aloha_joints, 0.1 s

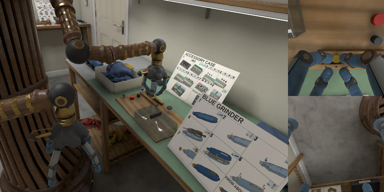R joints 86 37 -104 118 37 -105 -58, 503 -304 57, 0 0 -100, 0 100 0, 195, tips 0 -110 179, 109 0 179, 0 109 179, -109 0 179. L joints -49 55 93 100 -55 -93 -44, 641 291 87, 0 1 -100, -99 -12 0, 28, tips 0 24 179, 23 0 179, 0 -23 179, -23 0 179. Torso joints 456. Base. Camera 903 -734 663, -26 83 -50, 94 34 7
[-0.860, 0.956, 1.628, 1.745, -0.955, -1.617, -0.764, 0.14, 0.000, 0.024, 0.179, 0.023, 0.000, 0.179, 0.000, -0.023, 0.179, -0.023, 0.000, 0.179, 1.494, 0.642, -1.808, 2.060, 0.646, -1.824, -1.014, 1.00, 0.000, -0.110, 0.179, 0.109, 0.000, 0.179, 0.000, 0.109, 0.179, -0.109, 0.000, 0.179, 0.456, 0.000, 0.000, 0.000]

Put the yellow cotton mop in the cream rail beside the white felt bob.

[-0.859, 0.942, 1.639, 1.725, -0.940, -1.600, -0.754, 0.14, 0.000, 0.024, 0.179, 0.023, 0.000, 0.178, 0.000, -0.023, 0.179, -0.023, 0.000, 0.179, 1.494, 0.642, -1.808, 2.060, 0.645, -1.824, -1.013, 1.00, 0.000, -0.110, 0.179, 0.109, 0.000, 0.179, 0.000, 0.109, 0.179, -0.109, 0.000, 0.179, 0.456, 0.000, 0.000, 0.000]
